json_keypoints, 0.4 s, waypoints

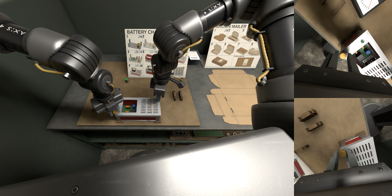R 412 -132 115, 0 0 -100, -93 38 0, 27. L 367 95 117, 0 0 -100, 38 -92 0, 27. Base. Head -11 55. Camera 121 -13 544, 56 -11 -82, -19 -98 0
{"right": {"points": [412.2, -131.8, 235.3, 434.2, -140.9, 115.3, 390.4, -123.2, 115.2]}, "left": {"points": [367.2, 95.1, 236.9, 376.3, 72.8, 117.0, 358.3, 116.5, 116.8]}, "base": [0.0, 0.0, 0.000], "head": [-0.192, 0.960]}

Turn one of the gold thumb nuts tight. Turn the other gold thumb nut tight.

{"right": {"points": [412.4, -132.8, 235.1, 432.1, -119.3, 115.1, 392.9, -145.8, 115.0]}, "left": {"points": [368.0, 94.4, 236.4, 390.7, 89.5, 116.3, 344.3, 98.9, 116.4]}}
